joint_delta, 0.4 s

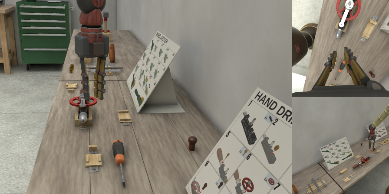R joints -6 4 34 103 -1 40 93, 509 46 931, -1 -1 -100, 100 6 -1, 27. Torso joints 196. Base. Camera 174 -823 1255, 49 80 -34, 86 -51 4

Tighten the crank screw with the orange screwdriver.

R615559522462446462605520 B500500500
